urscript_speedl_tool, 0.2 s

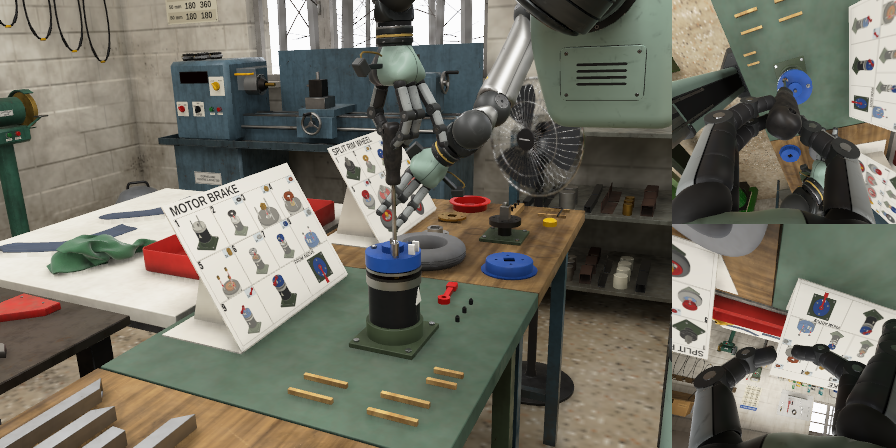R 111 341 1357, -65 65 39, -26 29 -92, 15, tips 0 -17 129, 23 103 129, 0 15 131, -23 102 130. L 93 163 1047, 0 100 -3, -67 2 74, 19, tips 0 18 145, 23 -18 146, 0 -18 146, -23 -78 145. Base. Camera 543, -1 28 96, 100 5 0

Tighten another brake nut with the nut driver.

speedl(in_tool([0.000, 0.000, 0.000, 0.00, 0.00, 0.00]), a=5) # right
rq_move(226) # right
set_thumb([0.000, 0.000, 0.000]) # right
set_index([0.000, 0.000, 0.000]) # right
set_middle([0.000, 0.000, 0.000]) # right
set_ring([0.000, 0.000, 0.000]) # right
speedl(in_tool([0.000, -0.011, -0.004, -0.04, 0.04, 1.35]), a=5) # left
rq_move(247) # left
set_thumb([0.000, 0.000, 0.000]) # left
set_index([0.000, 0.000, 0.000]) # left
set_middle([0.000, 0.000, 0.000]) # left
set_ring([0.000, 0.000, 0.000]) # left
set_base([0.000, 0.000, 0.00])
